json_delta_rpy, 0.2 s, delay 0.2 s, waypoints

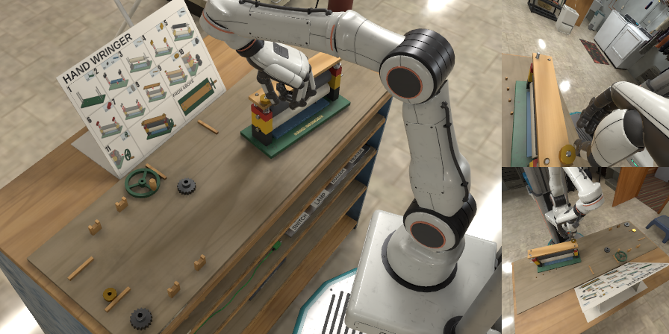R 460 -212 196, 0 0 -100, -94 -35 0, 20, tips 22 50 175, 33 91 178, 9 91 178, -14 57 94, -30 55 85. Camera 212 754 1172, 20 -59 -78, -94 -33 1

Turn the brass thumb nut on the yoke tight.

{"arm": {"position": {"x": 6.2, "y": -0.8, "z": -4.3}, "rotation": {"roll": 0.0, "pitch": 0.1, "yaw": 0.2}, "grip": 0.51, "thumb": {"thumb_x": 14.0, "thumb_y": -45.0, "thumb_z": 2.1}, "index": {"index_x": 0.0, "index_y": 3.0, "index_z": 0.1}, "middle": {"middle_x": 0.0, "middle_y": 2.9, "middle_z": 0.1}, "ring": {"ring_x": 0.0, "ring_y": 0.0, "ring_z": 0.1}, "little": {"little_x": 0.3, "little_y": 0.0, "little_z": 0.1}}}
